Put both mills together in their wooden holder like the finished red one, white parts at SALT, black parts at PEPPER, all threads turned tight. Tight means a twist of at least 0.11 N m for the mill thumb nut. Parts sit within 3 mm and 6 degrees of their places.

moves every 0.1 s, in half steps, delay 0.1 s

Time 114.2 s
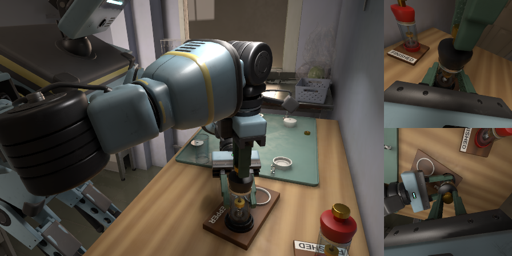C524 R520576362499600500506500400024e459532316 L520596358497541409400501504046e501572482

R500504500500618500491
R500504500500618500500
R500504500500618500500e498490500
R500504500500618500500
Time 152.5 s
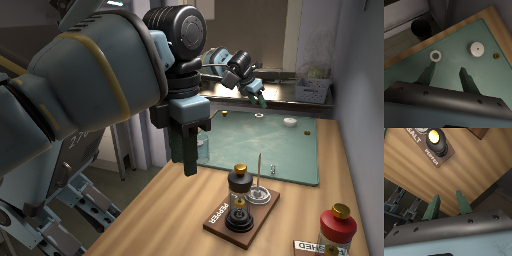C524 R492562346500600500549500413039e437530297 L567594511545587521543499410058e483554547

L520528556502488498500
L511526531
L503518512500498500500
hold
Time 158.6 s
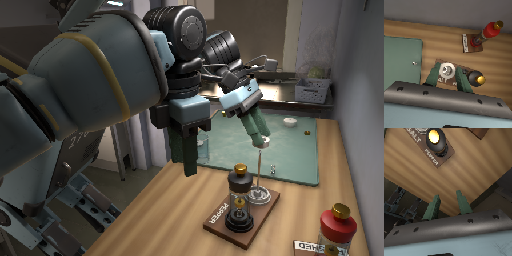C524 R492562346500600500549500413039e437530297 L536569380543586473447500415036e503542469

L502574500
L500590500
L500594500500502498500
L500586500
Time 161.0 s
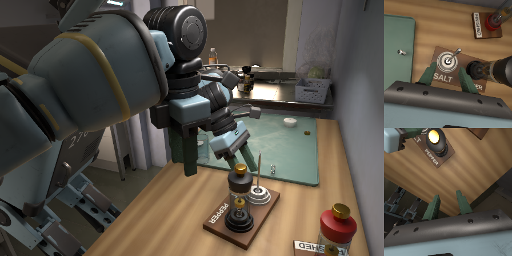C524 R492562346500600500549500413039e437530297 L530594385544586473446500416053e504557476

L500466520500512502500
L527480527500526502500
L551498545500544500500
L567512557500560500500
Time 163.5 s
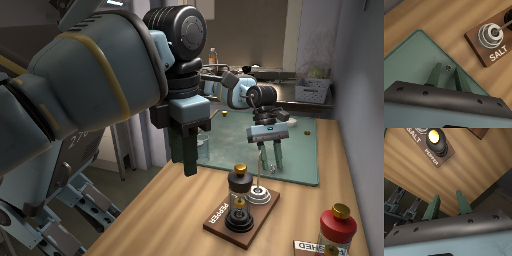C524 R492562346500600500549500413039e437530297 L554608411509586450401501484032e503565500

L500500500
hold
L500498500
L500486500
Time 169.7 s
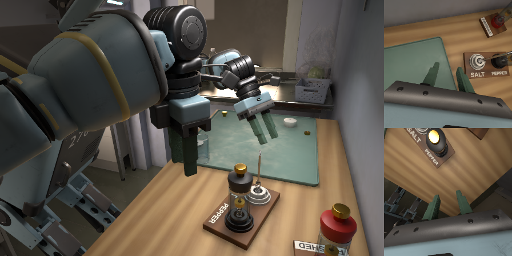C524 R492562346500600500549500413039e437530297 L553585414537583458425500434042e503552508

L591518597495472494500
L591516595495472494500
L591518595497474494500
L591518595497474494500
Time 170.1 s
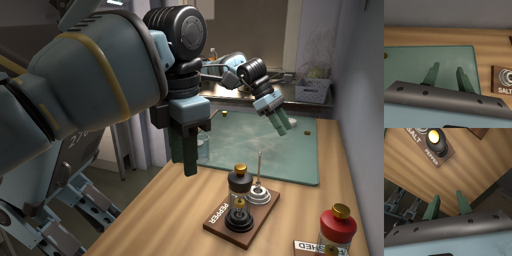C524 R492562346500600500549500413039e437530297 L572589435548580464440500420042e500555517

L591518597497472492500
L589520597497472492500e499502506
L586522593497472492500
L580522586497476494500
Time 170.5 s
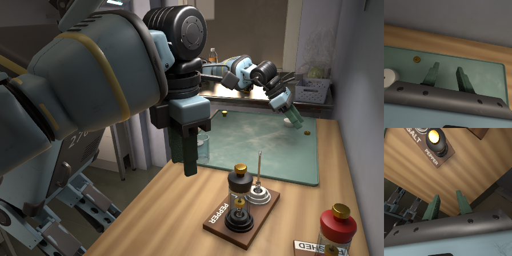C524 R492562346500600500549500413039e437530297 L591594456558577473457500410042e499556520

L566526569497480494500
L546526549500486496500
L525524525500492498500
L511518509500496498500
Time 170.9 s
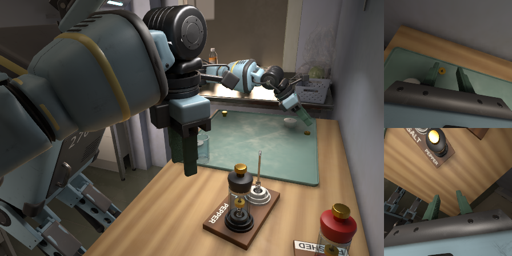C524 R493562346500600500549500413039e437530297 L605599472564574481471500404042e500558517

hold
hold
hold
hold
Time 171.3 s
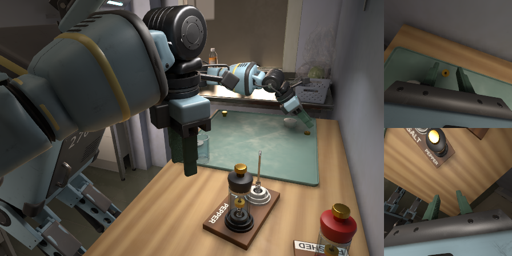C524 R492562346500600500549500413039e437530297 L607601473565574482473500404042e501559516

L500508500
L500520500
L500532500
L500538500
L500534500
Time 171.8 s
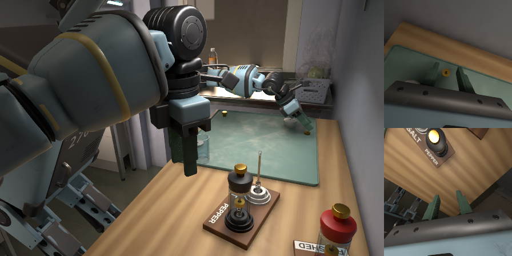C524 R492562346500600500549500413039e437530297 L607605474565574482473500404042e500561515

L500522500
L500510500
hold
hold
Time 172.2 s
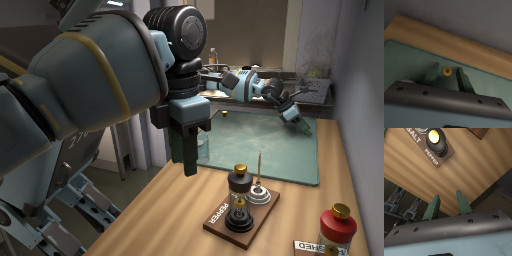C524 R492562346500600500549500413039e437530297 L607610473565574482473500404042e500563514

hold
L500500500500500500474
hold
hold
hold
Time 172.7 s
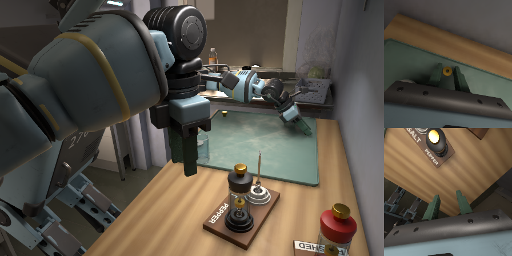C524 R492562346500600500549500413039e437530297 L607610473565574482473500404022e500564514

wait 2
L500492500500500500493
L500480500500500500504
L500464500
L500450500
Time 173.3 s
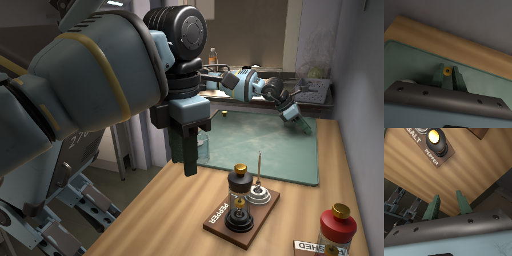C524 R492562346500600500549500413039e437530297 L607608473565574482473500404021e500563515

L493444493
L482452480
L465460459500502500500
L447464435
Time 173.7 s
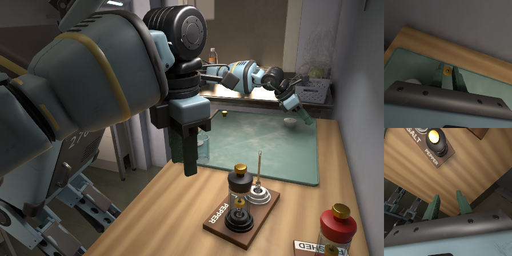C524 R492562346500600500549500413039e437530297 L605598472565574482473500404021e500558517

L433464419500502500500
L424466412500504500500
L422470410e503484494
L422472408500504502500e508482481
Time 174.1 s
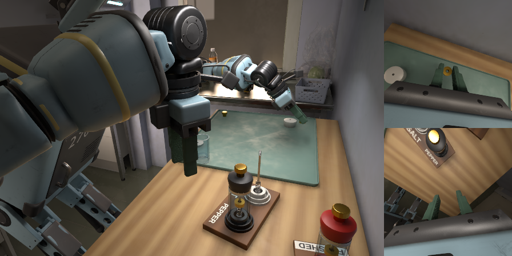C524 R492562346500600500549500413039e437530297 L592590455565573481471501404021e500556519

L421472406500504502500e511486471
L422476408500504502500e512488464
L422474408
L422472408500504500500
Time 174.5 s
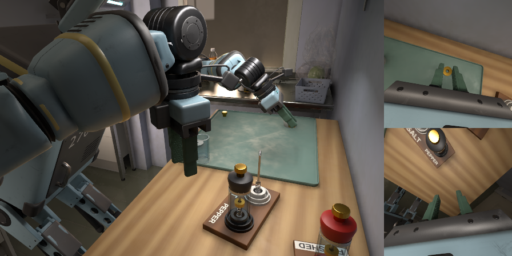C524 R492562346500600500549500413039e437530297 L575584435564574479468500405021e502553514

L421472406
L422472408500504500500
L422474408500504500500
L422474408500504500500e506478425
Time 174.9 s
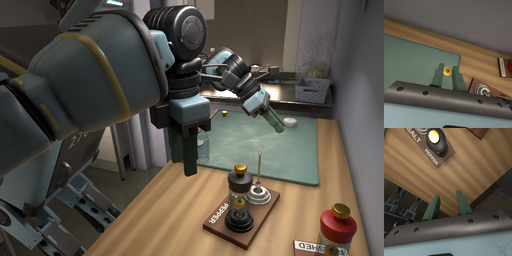C524 R492562346500600500549500413039e437530297 L558578415564574477466500406021e505550502

L422474408500504500500e502476423
L424474410e497478418
L431478419500502502500e494482422
L442480432500504500500
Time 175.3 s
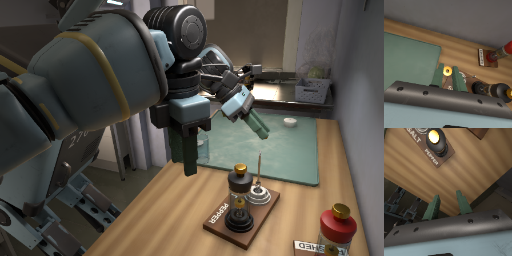C524 R492562346500600500549500413039e437530297 L541573395563574476464500407021e505546485

L456484450
L472490469
L486496483
L495498494
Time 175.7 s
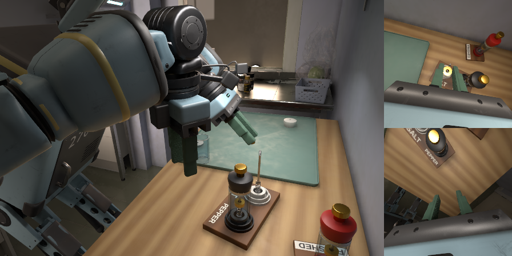C524 R492562346500600500549500413039e437530297 L531569384563574475462500407021e504543474

hold
L500500500
hold
L506502497
L517504492
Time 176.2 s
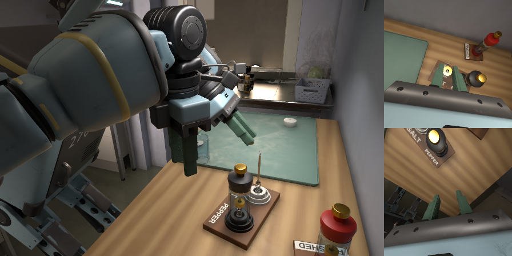C524 R492562346500600500549500413039e437530297 L531569383563574475462500407021e503543473

L527508489
L529510487
L521514490
L510518495
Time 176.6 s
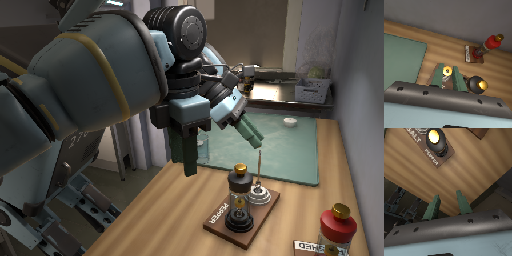C524 R492562346500600500549500413039e437530297 L536571381563574475462500407021e503544471

L502526500
L500534500
L502550500
L500566500
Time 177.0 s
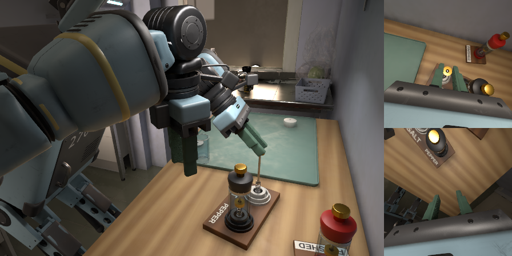C524 R492562346500600500549500413039e437530297 L537576380563574475462500407021e503547471

L500570500
L500562500
L500546500
L500532502
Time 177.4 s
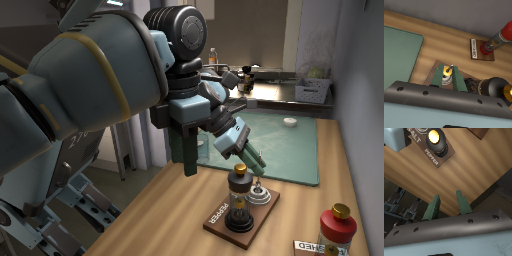C524 R492562346500600500549500413039e437530297 L537590380563574475462500407021e503554471

L500518502
hold
hold
hold
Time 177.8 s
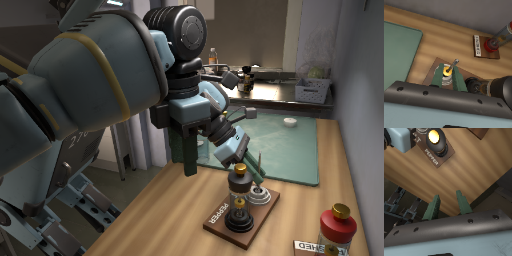C524 R492562346500600500549500413039e437530297 L537594380563574475462500407021e503557472

L500500500500500500540
L500500500500500500540
L500500500500500500540
hold
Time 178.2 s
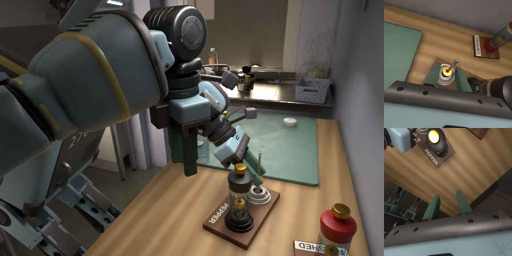C524 R492562346500600500549500413039e437530297 L537594380563574475462500407042e503557472

hold
hold
hold
hold
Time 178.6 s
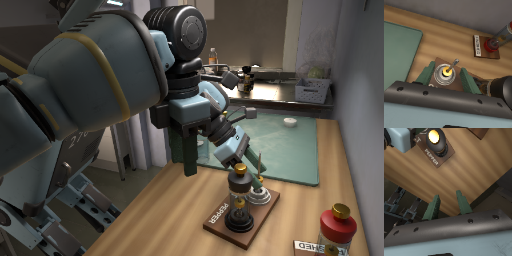C524 R492562346500600500549500413039e437530297 L537594380563574475462500407063e503557472

L498492500
L494480501
L479464508
L456450519e506470515
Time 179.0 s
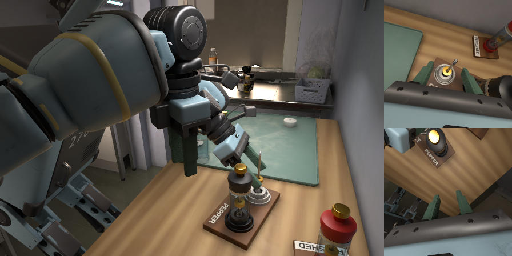C524 R492562346500600500549500413039e437530297 L537592381563574475462500407067e503556472

L450444521e506466515
L462448516e503470506
L474458519500504502500
L479470528500514504500
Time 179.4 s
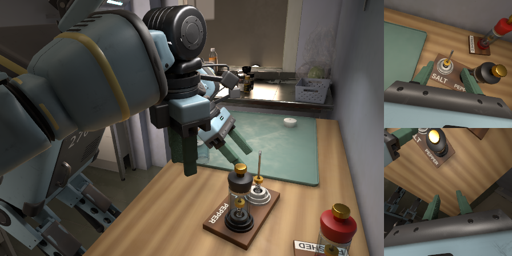C524 R492562346500600500549500413039e437530297 L528582384563573475462500407067e504550474

L474484553505528508500
L462492580507544509500
L453500602507554509500
L446506612509560511500
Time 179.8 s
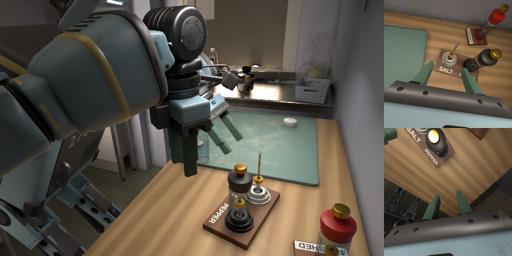C524 R492562346500600500549500413039e437530297 L521577395554577465445501417067e505549489

L444512615511562511500
L444516615511560509500e459504641
L449518604511554507500
L457520589511546507500
